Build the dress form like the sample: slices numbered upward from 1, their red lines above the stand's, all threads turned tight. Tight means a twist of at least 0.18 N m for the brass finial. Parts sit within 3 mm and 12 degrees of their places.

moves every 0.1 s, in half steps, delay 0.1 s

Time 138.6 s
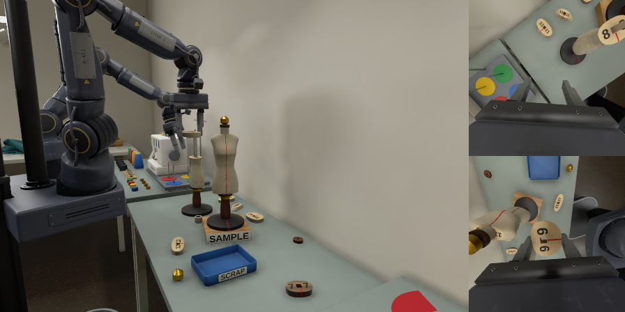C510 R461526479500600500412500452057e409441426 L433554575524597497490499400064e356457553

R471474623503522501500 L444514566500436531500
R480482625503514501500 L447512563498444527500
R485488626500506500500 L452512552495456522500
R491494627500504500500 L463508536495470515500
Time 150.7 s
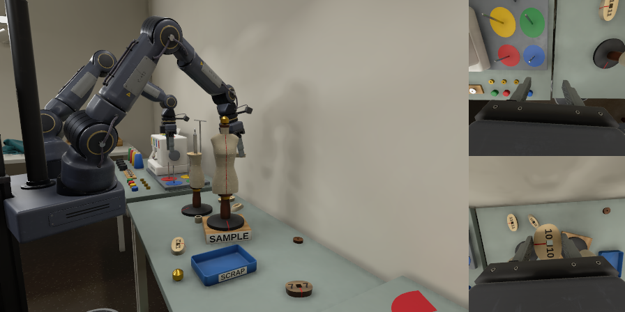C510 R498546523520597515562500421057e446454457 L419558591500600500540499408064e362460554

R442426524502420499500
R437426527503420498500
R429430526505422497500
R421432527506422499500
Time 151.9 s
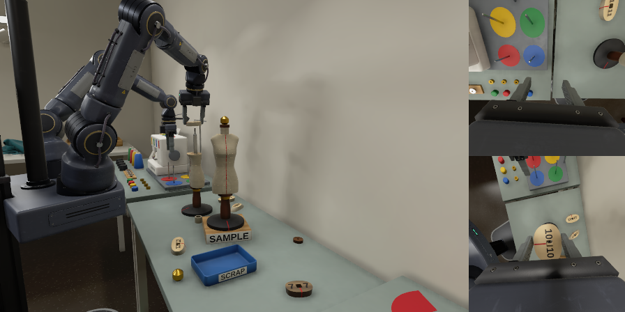C510 R456521535488594532593499537057e439448444 L419558591500600500540499408064e362460554

R499500498501500502500
hold
hold
R499506498500498500500
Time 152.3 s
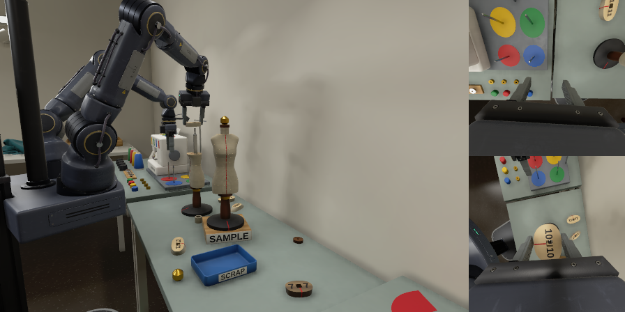C510 R456522535487594532593500537057e439448444 L419558591500600500540499408064e362460554

R499514498500496500500
R499526498500496500500
R499534498
R499538498
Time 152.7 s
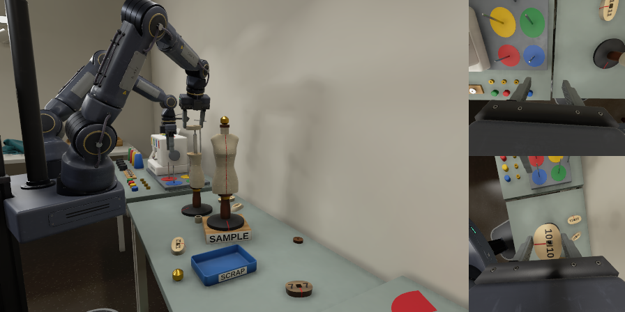C510 R456527535486594532592500539057e440449445 L419558591500600500540499408064e362460554

R497538499
R497534499
R497530499503500501500
R497516499521500508500
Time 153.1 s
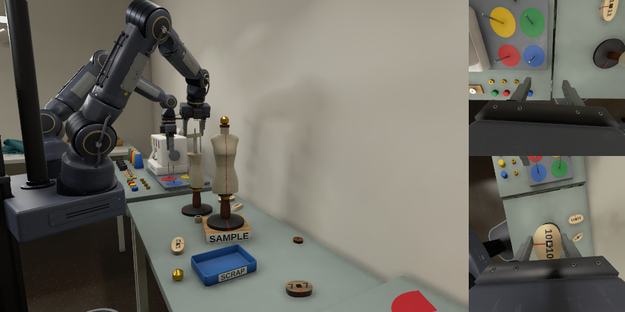C510 R456534535486594532592500539057e442450447 L419558591500600500540499408064e362460554

R496506500542500519500
R496496498553500522500
R498494497549500519500
R499504498523500507500
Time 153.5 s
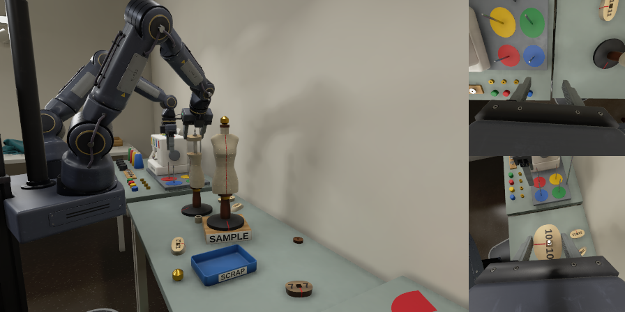C510 R456535535474575561592500539057e445453436 L419558591500600500540499408064e362460554

R497518499496500498500
R497536499
R497546499495500499500
R499548498
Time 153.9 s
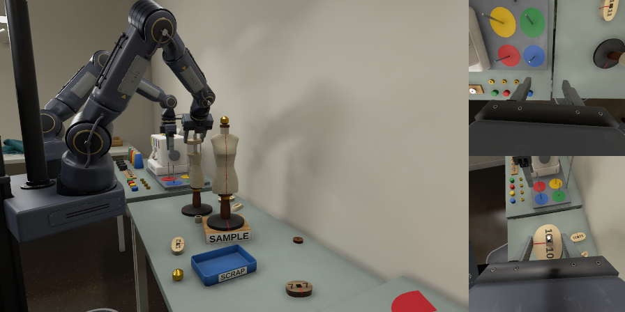C510 R456542535475576559592500539057e448455438 L419558591500600500540499408064e362460554

R497542499
R497530499
R497516499
R499504498
